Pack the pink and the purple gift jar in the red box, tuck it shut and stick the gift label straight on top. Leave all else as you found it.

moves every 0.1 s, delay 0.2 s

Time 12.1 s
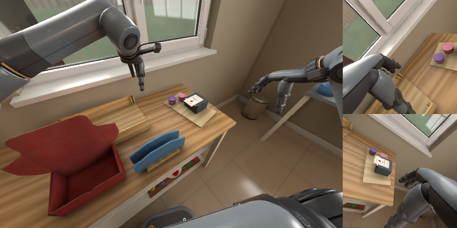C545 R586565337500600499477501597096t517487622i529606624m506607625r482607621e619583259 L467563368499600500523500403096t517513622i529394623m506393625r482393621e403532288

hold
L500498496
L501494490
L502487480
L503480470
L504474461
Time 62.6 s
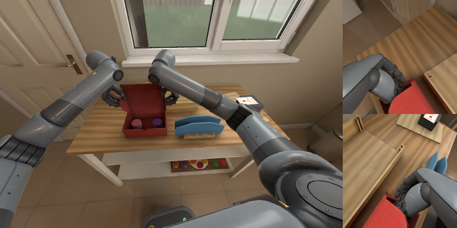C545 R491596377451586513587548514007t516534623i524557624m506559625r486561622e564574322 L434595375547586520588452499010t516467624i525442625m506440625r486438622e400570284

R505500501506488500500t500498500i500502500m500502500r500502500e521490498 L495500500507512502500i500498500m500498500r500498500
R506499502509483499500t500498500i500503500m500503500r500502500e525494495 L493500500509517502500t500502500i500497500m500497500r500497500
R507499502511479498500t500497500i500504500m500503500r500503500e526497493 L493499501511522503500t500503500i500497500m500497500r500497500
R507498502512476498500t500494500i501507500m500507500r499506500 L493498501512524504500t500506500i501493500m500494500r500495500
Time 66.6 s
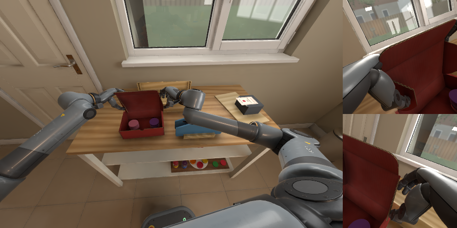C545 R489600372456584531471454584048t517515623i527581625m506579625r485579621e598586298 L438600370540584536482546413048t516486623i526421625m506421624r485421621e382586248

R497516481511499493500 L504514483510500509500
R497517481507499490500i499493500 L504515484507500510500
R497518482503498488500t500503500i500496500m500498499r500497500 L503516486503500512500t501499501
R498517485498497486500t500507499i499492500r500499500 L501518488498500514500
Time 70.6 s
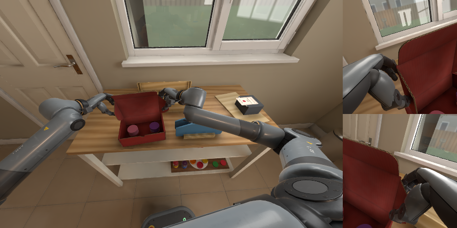C545 R485598369450585514467466588048t517514624i526579625m506579625r485579621e597583301 L431597362542585531499534406048t516486623i527421624m506421624r485421621e381586241

R495499498 L505500501500501500500t501500500
R498500499500499500500 L502500500500501500500
hold
L500500500t502500500
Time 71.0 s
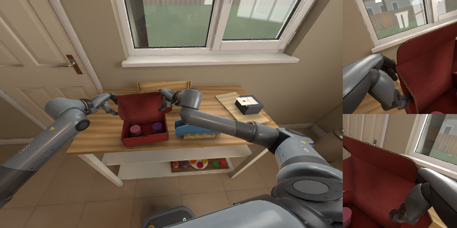C545 R482598368450585515465464587048t517514624i526579625m506579625r485579621e595584302 L434597362542585530496535406048t516486623i527421624m506421624r485421621e381587242

hold
R502500499
R505500499
R511500500 Lt501499500
R519500501
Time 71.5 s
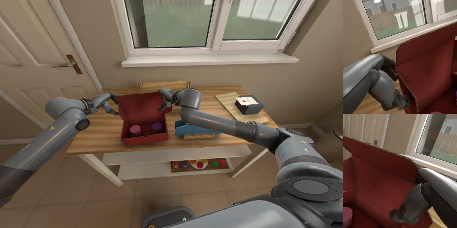C545 R483598368450585514465465587048t517514624i526579625m506579625r485579621e596584301 L434597362542585530496535407049t517487623i527421624m506421624r485421621e381587242

R526499500e521485487
R531500500499501500500e524482484 Lt500498500
R532499501498502501500e522483483 Lt500498501
R531500503498503501500e519484484
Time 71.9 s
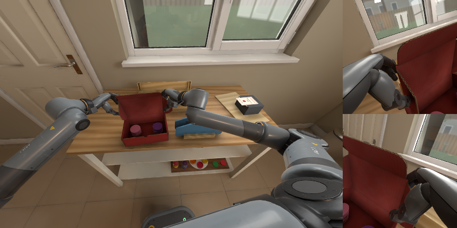C545 R491598368450585514465465587048t517514624i526579625m506579625r485579621e604578296 L434597362542585530496535407048t517486623i527421624m506421624r485421621e381587242

R528500508498504501500
R522499514498504500500
R513499519498504500500
R501498521498503500500
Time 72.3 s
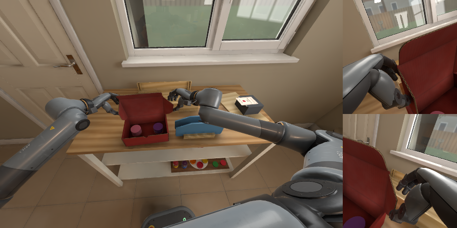C545 R504598371449585514470467589048t517514624i526579625m506579625r485579621e611572291 L434597362542585530496535407047t517485624i527421624m506421624r485421621e381587242

R490498519498502500500 Lt500500499
R483498513499502500500
R483499507
R486500502
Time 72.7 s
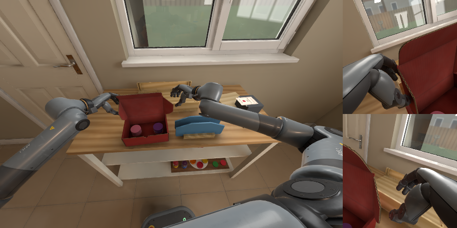C545 R503597379450585514473470591048t517514624i526579625m506579625r485579621e606574297 L434597362542585530496535407047t517485624i527421624m506421624r485421621e381587242

R491500500
hold
R500499499500500501500
Lt501500500
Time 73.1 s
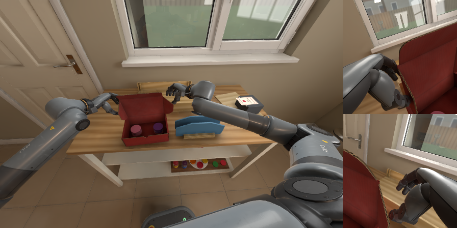C545 R498597380450586514474470592048t517514624i526579625m506579625r485579621e603577299 L434597362542585530496535407047t517485623i527421624m506421624r485421621e381587242

R500500500
R500500499
R500500497
R500501493 L501499500500501500500
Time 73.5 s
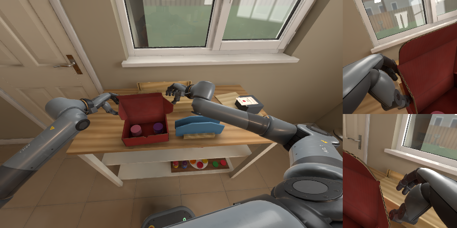C545 R498597380450585514474469592048t517514624i526579625m506579625r485579621e603577299 L434597362542585530496535407047t517485623i527421624m506421624r485421621e381587242

R499501488501500499500 L502498499
R497501485 L503499499500501500500t501500500
R494501484502499500500 L503499499500501500500
R490502484502497500500 L504499499500501500500
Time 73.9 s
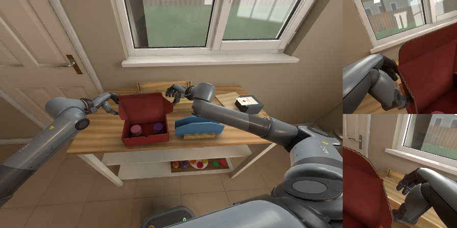C545 R497598375450585515474469591048t516514624i526579625m506579625r485579621e604578297 L435597362543585530495535407048t517485623i527421624m506421624r485421621e381586242

R487502486502496499500 L506500499
R486501488502496499500 L507500500
R485501491502497500500e494503505 L507500501
R486501494502498500500t502499500e494503505 L506500501
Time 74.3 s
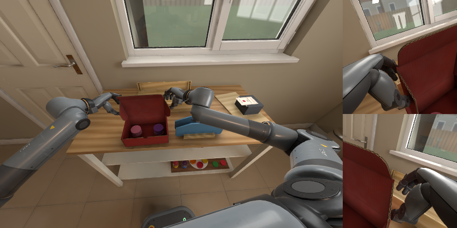C545 R492598369450585515469466589048t515515623i526579625m506579625r485579621e603580297 L437597362543585530494535407048t517486623i527421624m506421624r485421621e382587243

R490500496501498500500e494503504 L504500501
R494500498t503500500 L502500500
R497500499 L501500500
R499500499500500500500 Lt501499501
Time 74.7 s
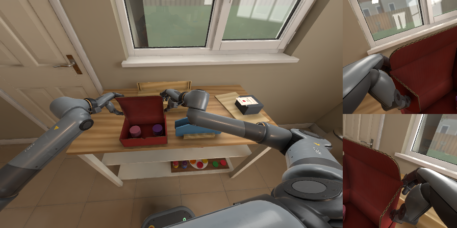C545 R488598367450585515467465587049t515514623i526579625m506579625r485579621e601581298 L439597362543585529494535407048t517486623i527421624m506421624r485421621e382587244

R499500500t503500501
R499500500t504500501
hold
hold
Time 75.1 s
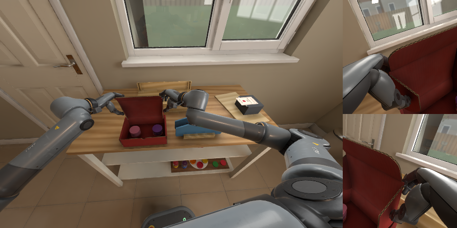C545 R488598367450585515466465587049t516514624i526579625m506579625r485579621e601581299 L439597362543585529494535407048t517486624i527421624m506421624r485421621e382587244

Rt503501500
hold
R499500501 L500500501t501499499
R499500503 L500500503
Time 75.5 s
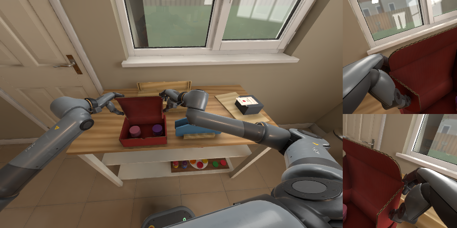C545 R488598367450585515466465587048t517514624i526579625m506579625r485579621e601581299 L439596362543585529494535407048t517486624i527421624m506421624r485421621e382587244

R498500506 L500500506
R497500510t502501500 L499500510
R497501514t501501499 L499501514
R498501518 L499501517t501498500
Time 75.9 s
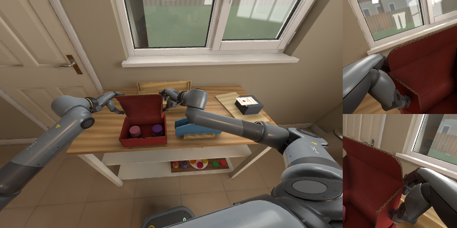C545 R487598370450585515466465587048t518514624i526579625m506579625r485579621e599581300 L439596365543585529494535407048t517486623i527421624m506421624r485421621e383587246

R498500520 L499501519
R499500520t500502500 L499500519
R499500518 L499500518
R499501516 L498500516
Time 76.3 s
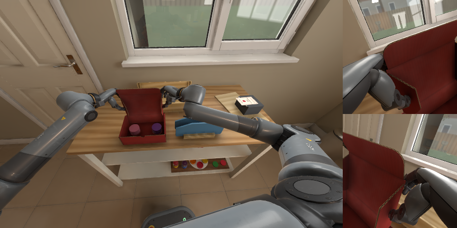C545 R487598377450585515466465587049t518514623i526579625m506579625r485579621e596580303 L438596372543586529493535407047t517485623i527421624m506421624r485421621e385587253

R498500513t500502500 L499500513
R499500509 L500500509t501499501
R499500505 L500501505
hold
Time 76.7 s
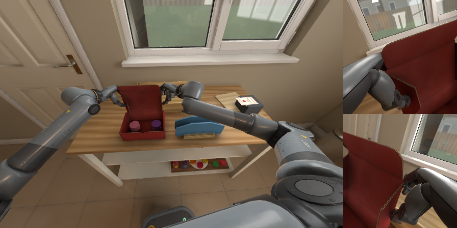C545 R486598383450585515466465587048t516514623i526579625m506579625r485579621e594580305 L438596378543586529493535407048t517485624i527421624m506421624r485421621e387586257

Rt501502501
Lt501499500
hold
R500501500500501500500t502502500 L500501500
R499502498501502500500 L501502498501502500500
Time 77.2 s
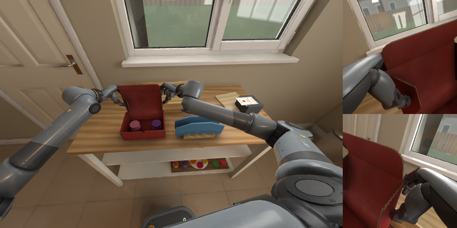C545 R486598383450585515466465587048t516515624i526579625m506579625r485579621e594580306 L438597378543586529493535407048t517485624i527421624m506421624r485421621e387586258

R498504495502504500500 L501504496502504500500
R497506491502505501500t502501500 L501506493502504500500
R497508489503504501500 L501508491503503500500
R498508489503503500500t502500500 L501508490504503500500t501500499
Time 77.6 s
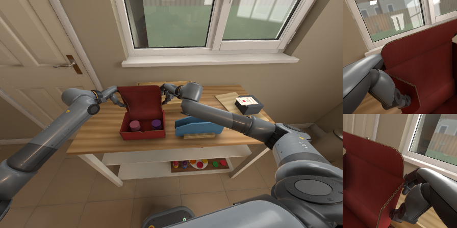C545 R486599381451585519470463588047t517516624i526579625m506579625r485579621e593584304 L438598376544585529489537408048t517485624i527421624m506421624r485421621e386586256

R498506490503502500500 L501506492503502500500
R498504493503501501500t502499500 L500504495502500500500
R499503496e501503497 L500503498
R499502498t502498500 L500501499501500500500
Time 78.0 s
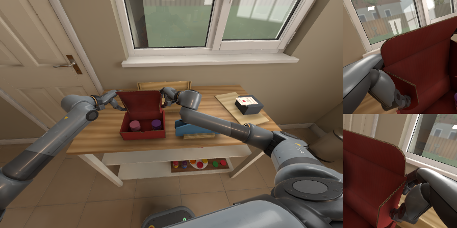C545 R485602378451584525473458587046t517516623i526579625m506579625r485579621e593588301 L438600373545584532487541410048t517486623i527421624m506421624r485421621e385588251

L500500500
Rt502498500
hold
R499501498501500499500 L500501499t500499501
R499502496502500499500 L501502498502500501500
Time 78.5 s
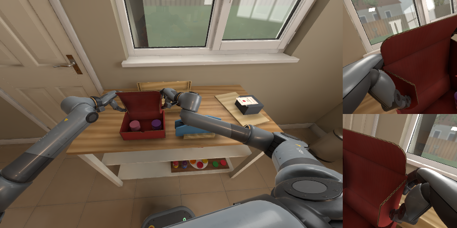C545 R485602377451583525473458587048t517515623i526579625m506579625r485579621e594588300 L438601372545583532487542410048t517486623i527421624m506421624r485421621e385588251

R499504493504499499500 L501504495504500502500
R499505491507499498500 L501507491506501503500
R499507488509499497500 L501509489508501504500t500498500
R499509487509500496500t501499501 L502511488509501506500
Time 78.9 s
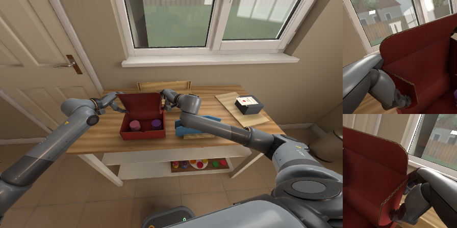C545 R485603375452583530471453584048t517514623i526579625m506579625r485579621e594590298 L438602370543583537485546413048t517486624i527421624m506421624r485421621e385590247

R499510487508500496500 L502512489508500506500
R499510489508500496500t501500501 L503512490507500506500
R499508492506500497500 L503510493505500505500
R499505495504500498500 L503508495503500504500
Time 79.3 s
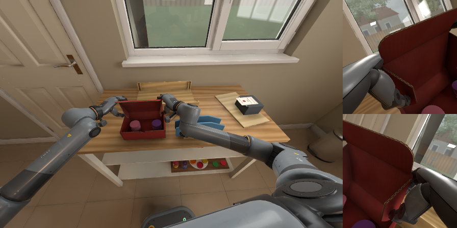C545 R485607370457581540468445577049t517513624i526579625m506579625r485579621e594596293 L438605366537581546481555419047t516485624i527421624m506421624r485421621e386595240

R500503497 L502506498502500502500
Rt501501500 Lt501500500
R500501500
Rt501501499
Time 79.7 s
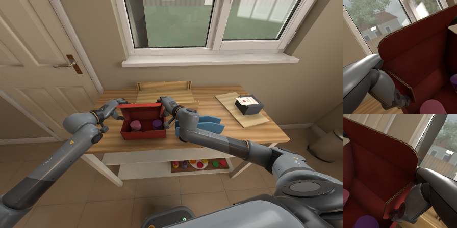C545 R485608368458580543467443575049t517514624i526579625m506579625r485579621e594598292 L439607365535580549479558421047t516485624i527421624m506421624r485421621e387596238

Rt502502499
R500500499501501499500 L501503499
R501500496 L501503498500500502500
R501500491502501498500 L500502495501500504500t501501499
R502501486503501496500t501501500 L500501491503500505500
R503502483502501494500e504498498 L499501488502500507500
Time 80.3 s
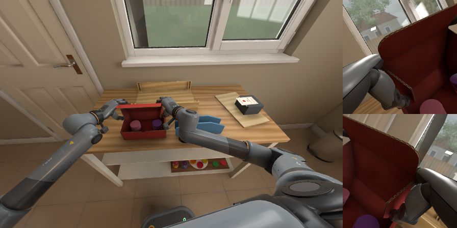C545 R485608367460580544467442574048t517515623i526579625m506579625r485579621e594598290 L438607364534580549478558421047t516485624i527421624m506421624r485421621e387596237

R503502481501501492500e505494501 L498501486500500509500t501500500
R502502483498501489500 L498501487497501510500
R502502485495500487500 L498501488494501512500
R502503489494499488500 L498502491492501511500
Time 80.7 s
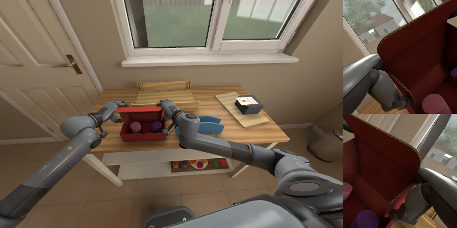C545 R487609359470584546461445574048t517515623i527580625m506579625r485579621e596596291 L437608358524584549471555422049t517486623i527420624m506421624r485421621e385595233

R502503493494499491500 L498502494493501508500t501499501i500502501
R502502496496499495500i500496499 L499502496496501505500i500503501
R501501498498500498500
Rt500500501i500495499 Lt501499500i500504500
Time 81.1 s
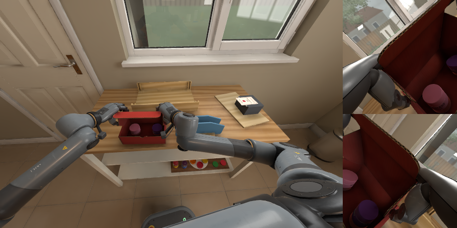C545 R488610356481590540454456577049t517515623i527582625m506579625r485579621e596592295 L436608355514590542464544418049t517486624i527419625m506421624r485421621e382589235

Ri500495500
Rt499500500 Lt500498500
Ri500495500 Lt500499500i500503499m500499500r500499500
L498497502498500500500t500506500i500497499m500493500r499493500
Ri500495500 L497492504496499499500t500514499i501489499m500487500r499488500
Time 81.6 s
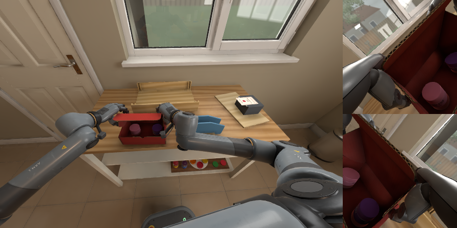C545 R488610356481590539454457577049t517514624i527580625m506579625r485579621e595592295 L436608355513590541463543418048t518486624i527420625m506421624r485421621e382589235

L494482507493499498500t499520499i502482500m500483500r499484500
L490473511490498496500t499517499m500485500r499485500
L489469515486497494500t499510500i501490500m500490500
L489471517482495493500
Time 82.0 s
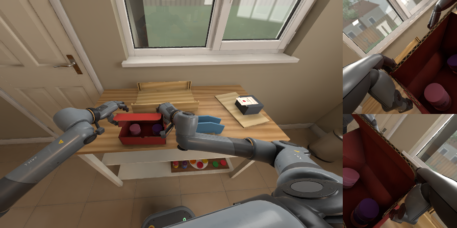C545 R488610356481590539454457577048t517515624i526579625m506579625r485579621e596592295 L434602358516593532466536413082t517503623i528405625m506405625r483405621e379582241

L491478518479494492500
L494487518478493492500
Ri500495500 L498493518476491491500
L501497518476491491500
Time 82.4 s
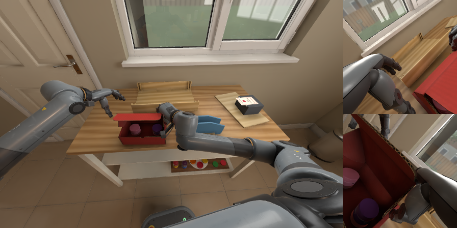C545 R488610356481590539454457577048t517515624i526579625m506579625r485579621e596592295 L430593363524597509475515405090t516507623i528400625m506400625r483400621e380573256

L509501516476491491500
L519506514476491492500
L530510512476491492500
L537514510477491492500
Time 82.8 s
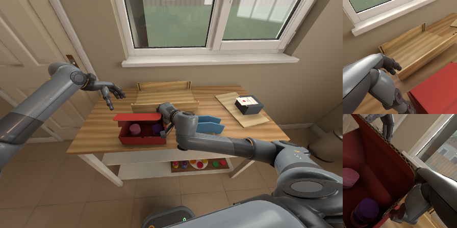C545 R488610356481590539454457577048t517514624i526579625m506579625r485579621e596592295 L435593370540588474488477403090t516507623i528400625m506400625r483400621e389569273

Ri500496499 L541518507478492492500
L541520504479492493500
L538522501481493494500
L532523500485494494500
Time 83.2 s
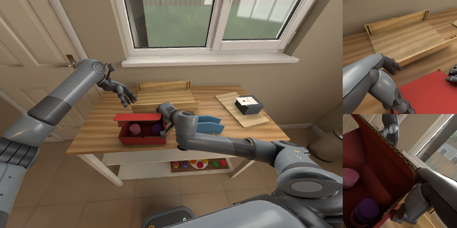C545 R488610356481590539454457577048t517515624i526579624m506579625r485579621e595592295 L452600372553570453495447416090t516507623i528400625m506400625r483400621e403569286

L524522499488495495500
L515521498490496496500
L509519498492497497500
Ri500497500 L505517497494497498500
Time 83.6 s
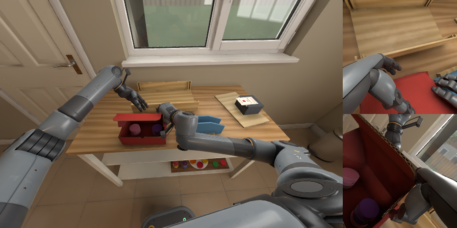C545 R488610356481590539454457577048t517515623i526578624m506579625r485579621e595592295 L463609371562555444496431428090t516507623i528400625m506400625r483400621e411572291

L503513498496498499500
L500509499497499499500
L500504499
Le498498500
